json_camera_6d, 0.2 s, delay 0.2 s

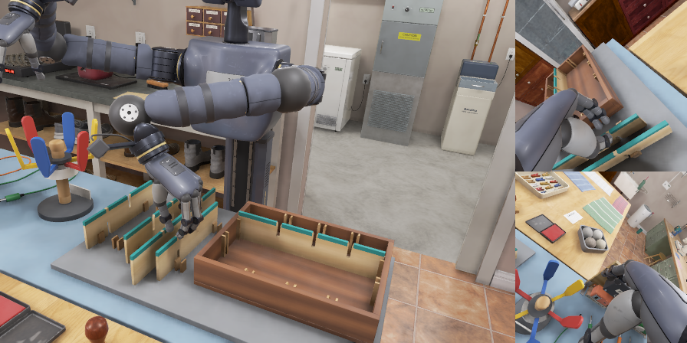R -508 -194 839, -7 91 42, -35 37 -86, 96, tips 15 -12 123, 21 106 124, 4 106 125, -13 107 122, -28 104 102. L -152 105 741, -7 91 42, -91 -23 35, 13, tips 15 -33 124, 24 -61 125, 7 -61 125, -10 -41 66, -21 -39 59. Camera 513, 7 -91 -42
{"right": {"position": [-0.508, -0.194, 0.839], "rotation": [0.935, 0.205, -0.290, -0.349, 0.372, -0.860], "gripper": 0.096, "thumb": [0.015, -0.012, 0.123], "index": [0.021, 0.106, 0.124], "middle": [0.004, 0.106, 0.125], "ring": [-0.013, 0.107, 0.122], "little": [-0.028, 0.104, 0.102]}, "left": {"position": [-0.152, 0.105, 0.741], "rotation": [-0.412, 0.356, -0.839, -0.909, -0.231, 0.348], "gripper": 0.013, "thumb": [0.015, -0.033, 0.124], "index": [0.024, -0.061, 0.125], "middle": [0.007, -0.061, 0.125], "ring": [-0.010, -0.041, 0.066], "little": [-0.021, -0.039, 0.059]}}

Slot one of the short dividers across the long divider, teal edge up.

{"right": {"position": [-0.508, -0.195, 0.839], "rotation": [0.934, 0.205, -0.292, -0.350, 0.371, -0.860], "gripper": 0.096, "thumb": [0.015, -0.012, 0.123], "index": [0.021, 0.106, 0.124], "middle": [0.004, 0.106, 0.125], "ring": [-0.013, 0.107, 0.122], "little": [-0.028, 0.104, 0.102]}, "left": {"position": [-0.154, 0.125, 0.750], "rotation": [-0.412, 0.357, -0.838, -0.908, -0.231, 0.348], "gripper": 0.004, "thumb": [0.015, -0.038, 0.124], "index": [0.024, -0.057, 0.125], "middle": [0.007, -0.056, 0.125], "ring": [-0.010, -0.041, 0.066], "little": [-0.021, -0.039, 0.059]}}
